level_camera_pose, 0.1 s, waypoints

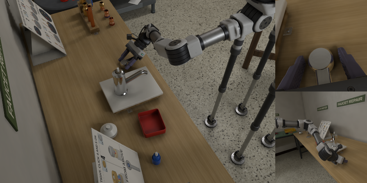R -118 1050 1048, -68 61 -41, -52 0 86, 62. Base. Camera 1068, -3 78 63, 100 4 0
R470763512432561459448500586062 B500500500

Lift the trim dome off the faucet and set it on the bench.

R472758513432561459449500586062
